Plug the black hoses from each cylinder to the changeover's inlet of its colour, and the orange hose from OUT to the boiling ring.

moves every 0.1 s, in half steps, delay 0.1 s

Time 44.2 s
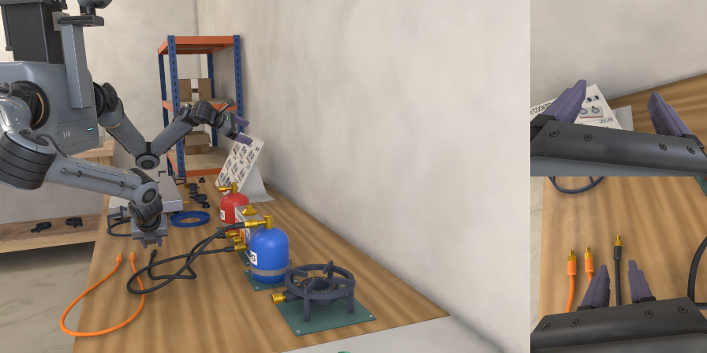C513 R411618560486571569598500520030e382535456 L482553688578544545512560421094e374574701

R489522550500522500500
R489528546500520500500
R491534534500512500500e510526519
R495536524
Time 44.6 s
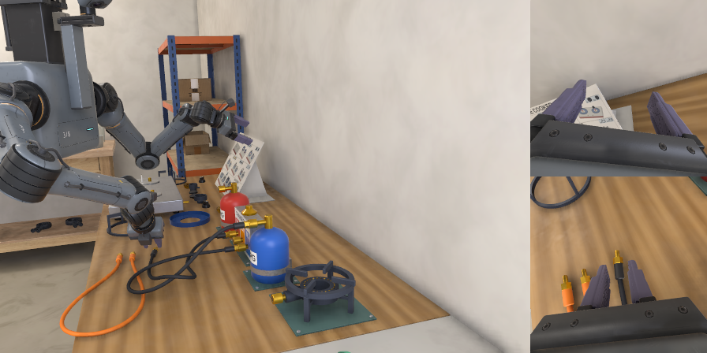C513 R408623571497571570600500504030e383542459 L482553688578544545512560421094e374574701

R500530511
R500520504
R498510501
hold
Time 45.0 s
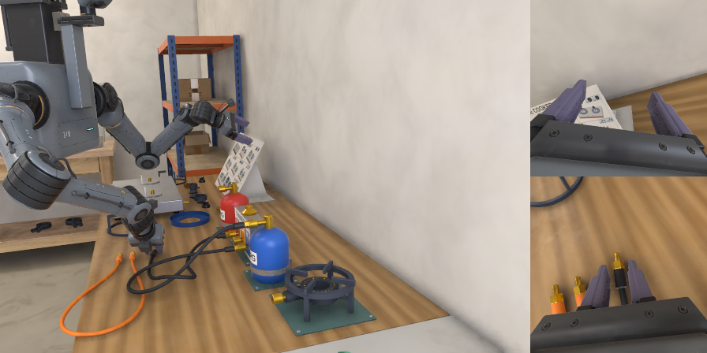C513 R408629574498571570600500502030e385546463 L482553688578543545512560421094e374574701

R500500500
R500500500500500500470
hold
R500500500
hold
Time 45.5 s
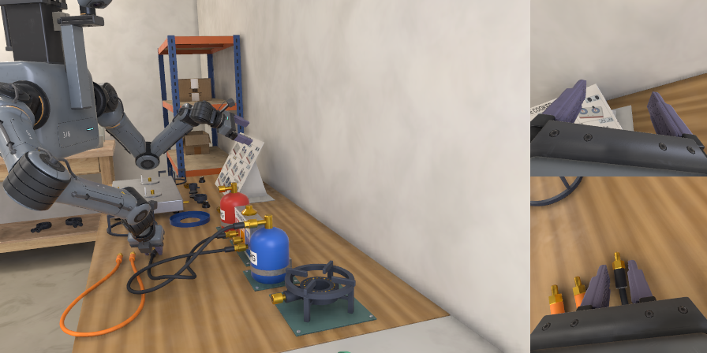C513 R408630574498571570600500502026e384546463 L482553688578543545512560421094e374574701

hold
hold
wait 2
R502480506
R505460513500502500500
